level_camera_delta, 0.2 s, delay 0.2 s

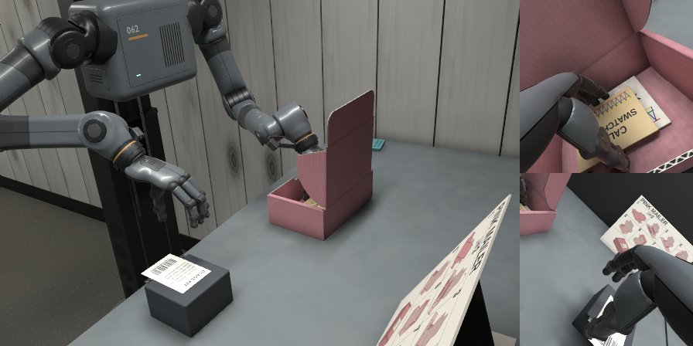R -194 469 828, 15 99 -5, 92 -15 -36, 78, tips 17 -1 124, 28 94 125, 6 94 125, -17 94 121. L 112 598 1073, -3 100 -7, -79 2 62, 88, tips 16 5 124, 28 -99 125, 6 -100 125, -17 -100 121. Base. Camera 627, -4 43 90, 100 8 0

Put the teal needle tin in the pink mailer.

R500500500500500500501t500500500i500500500m500500500r500500500 L500500500500500500505t500503500i500497500m500497500r500497500 B500500500
